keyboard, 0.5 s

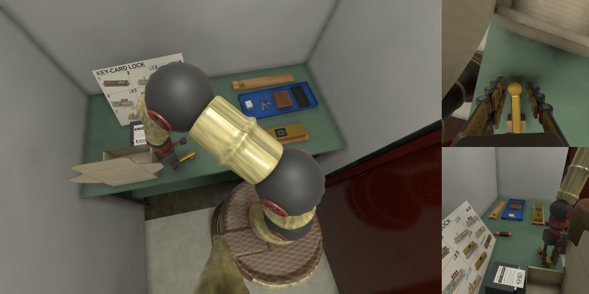R -224 899 296, 0 100 -1, -52 1 85, 38. Base. Camera 942, 0 92 39, 100 0 0

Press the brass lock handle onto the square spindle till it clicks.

> d1 f11
